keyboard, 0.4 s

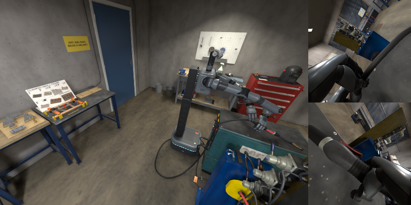R 1039 782 821, -28 95 15, -47 0 -88, 55, tips 17 11 124, 27 83 125, 6 81 124, -16 81 121. L 978 703 862, 24 90 -36, 45 22 87, 13, tips 17 -29 125, 25 -59 126, 6 -58 128, -13 -48 118. Base. Camera 822, 2 53 85, 100 -3 0

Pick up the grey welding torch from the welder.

R> x14 thumb 0 5 0 index -1 -6 0 middle 0 -6 0 ring 1 -6 0 L> x12
